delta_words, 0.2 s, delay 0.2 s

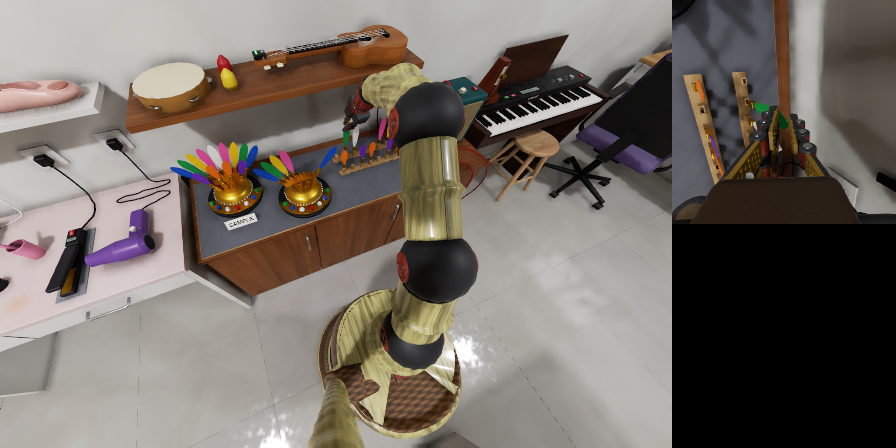R 49 606 854, -22 81 54, -32 -58 75, 12. Base. Camera 809, 0 86 51, 100 0 0

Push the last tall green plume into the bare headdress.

R left 9 up 27 near 39 tipnear 5 ccw 2 tipleft 3 close 12 B500500500
